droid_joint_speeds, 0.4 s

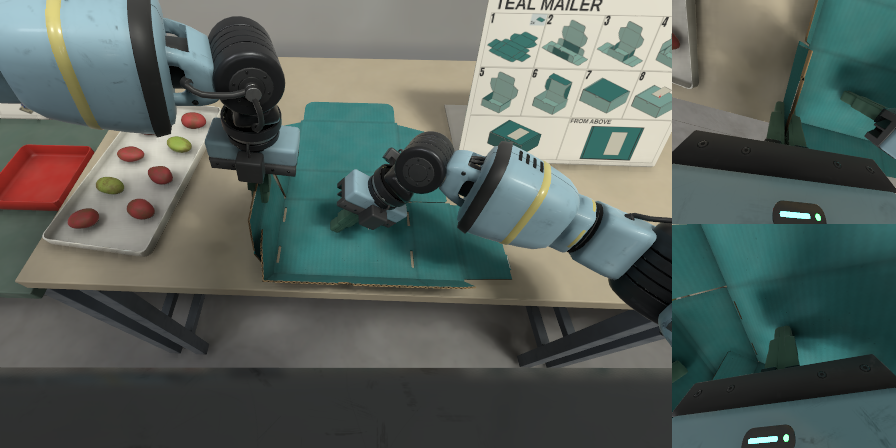R joints 83 27 -72 93 78 -61 56, 504 -3 796, 2 58 -81, 0 -81 -58, 0. L joints 127 25 -107 99 -85 83 -110, 495 118 900, 0 12 -99, -4 -99 -12, 2. Torso joints 403. Base. Camera 183 0 1294, 54 0 -84, 0 -100 0

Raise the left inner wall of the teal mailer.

[0.00, 0.00, 0.00, 0.00, 0.00, 0.00, 0.00, 1.00, -0.02, -0.35, -0.01, -0.21, 0.02, 0.09, 0.13, 1.00, 0.002, 0.000, 0.001, 0.002]
